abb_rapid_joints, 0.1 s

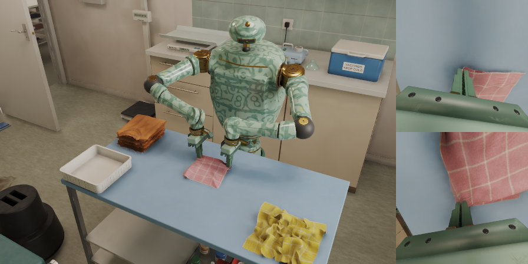R joints 90 29 -104 110 -128 82 -30, 422 -72 25, 3 11 -99, 100 0 3, 2. L joints 78 30 -90 110 -142 100 137, 422 85 25, 2 -5 -100, 100 -4 3, 3. Torso joints 301. Base. Camera 1613 611 1001, -74 -43 -52, -49 87 -2
T_ROB_R: MoveAbsJ [90.1,28.8,-104.0,109.7,-127.9,81.9,-29.8], vmax, fine, tool0;
T_ROB_R: g_MoveTo 2.3;
T_ROB_L: MoveAbsJ [78.2,30.3,-89.7,110.0,-141.9,100.4,137.0], vmax, fine, tool0;
T_ROB_L: g_MoveTo 2.7;
Set_torso [300.6];
Set_base [0.0,0.0,0.0];

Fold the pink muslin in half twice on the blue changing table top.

T_ROB_R: MoveAbsJ [90.0,29.0,-103.7,109.7,-125.8,82.6,-30.8], vmax, fine, tool0;
T_ROB_R: g_MoveTo 1.0;
T_ROB_L: MoveAbsJ [77.9,30.3,-89.4,109.9,-140.2,101.1,136.4], vmax, fine, tool0;
T_ROB_L: g_MoveTo 1.3;
